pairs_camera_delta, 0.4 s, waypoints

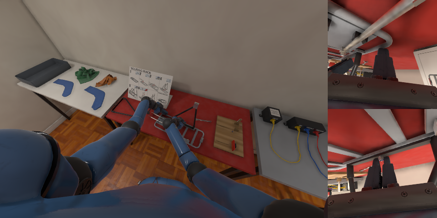R 160 110 896, 59 6 80, -61 -62 49, 9. L 19 35 964, 70 43 57, -2 -79 61, 0. Base. Camera 805, 0 -62 -78

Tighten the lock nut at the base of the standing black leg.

R: position x=-1 y=-1 z=+1 rotation rx=-0.1 ry=-0.5 rz=-0.5 grip=+15 | L: position x=+0 y=+4 z=+4 rotation rx=-0.7 ry=-0.7 rz=-0.1 grip=+1 | base forward=+0 left=+0 turn_left=+0.0
